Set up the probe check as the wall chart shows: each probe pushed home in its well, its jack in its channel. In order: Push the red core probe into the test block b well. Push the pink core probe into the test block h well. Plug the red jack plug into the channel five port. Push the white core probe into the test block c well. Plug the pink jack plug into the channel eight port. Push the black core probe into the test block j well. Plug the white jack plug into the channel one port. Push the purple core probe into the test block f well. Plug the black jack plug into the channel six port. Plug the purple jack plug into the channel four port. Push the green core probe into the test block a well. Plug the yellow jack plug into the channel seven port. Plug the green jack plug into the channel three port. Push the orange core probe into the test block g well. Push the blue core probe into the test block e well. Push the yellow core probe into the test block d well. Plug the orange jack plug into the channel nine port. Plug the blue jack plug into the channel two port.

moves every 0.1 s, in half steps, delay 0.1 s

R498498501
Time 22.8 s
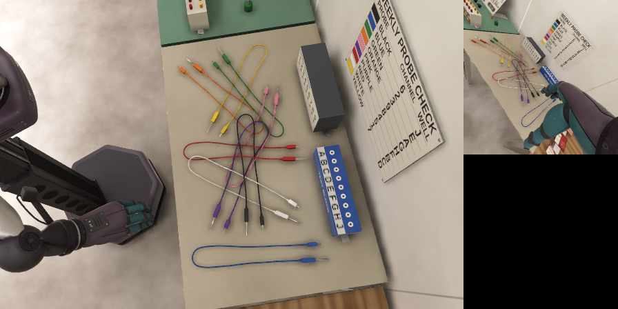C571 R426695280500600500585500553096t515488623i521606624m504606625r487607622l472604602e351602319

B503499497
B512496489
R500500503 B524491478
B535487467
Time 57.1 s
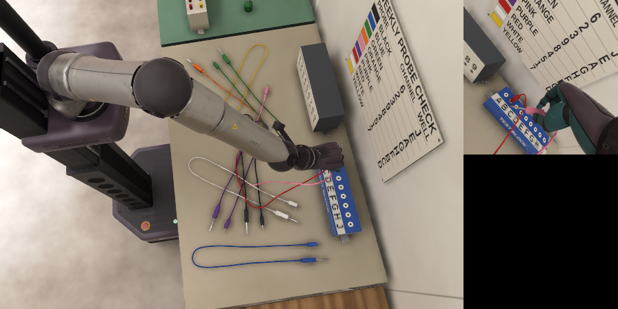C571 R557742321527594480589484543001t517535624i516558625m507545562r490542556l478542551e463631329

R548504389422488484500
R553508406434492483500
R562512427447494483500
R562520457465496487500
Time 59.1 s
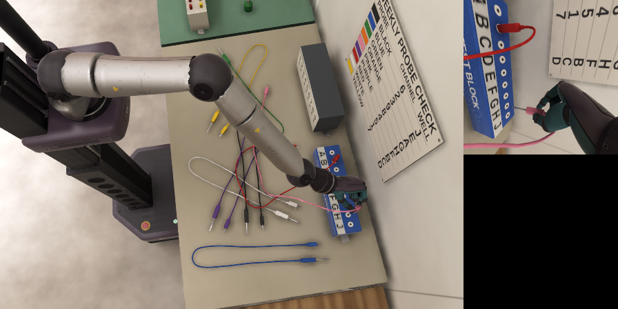C571 R576754298541565436584500554001t516535624i516558625m507545562r490543556l478542551e478658348

hold
hold
hold
R497502500
R497504500
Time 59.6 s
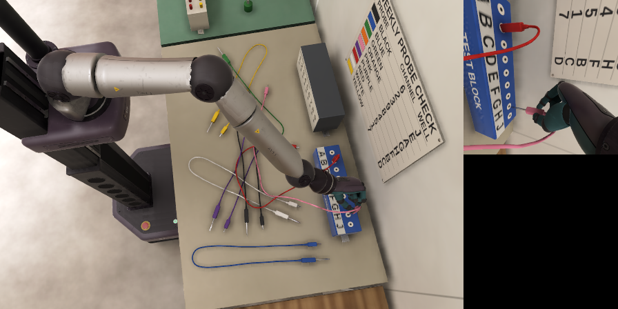C571 R575755298541565436584500554001t516535624i516558625m507545562r490543556l478542551e478659349

R499508498
R500508497
R502510499
R500508500
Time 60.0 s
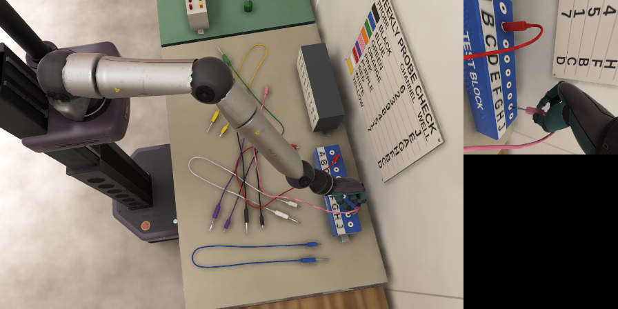C571 R576757297541565436584500554001t516535624i516558625m507545562r490543556l478542551e478660348

R498506501
hold
hold
Rt500521491
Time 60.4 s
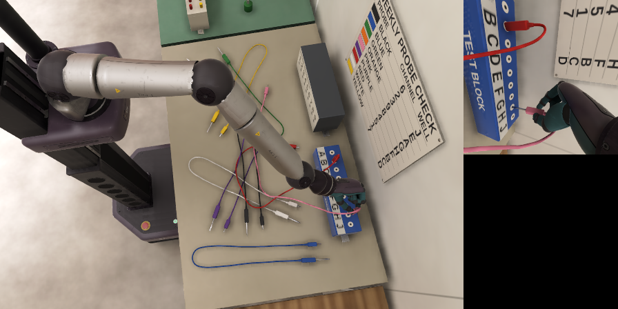C571 R576758297541565436584500554001t516535624i516558625m507545562r490543556l478542551e478661348

hold
hold
R494502499t501525490i504475489
R492506496t503534483i506467481m500500501
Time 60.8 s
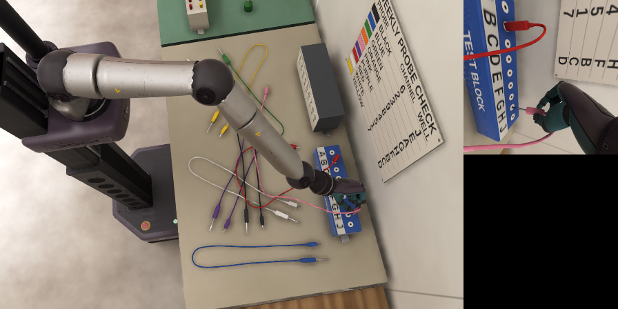C571 R576758297541565436584500554001t516536624i516558625m507545562r490543556l478542551e478662348

R490514497t504535482i507466480
R490518497t504536481i507464479
R492524496
R493524498
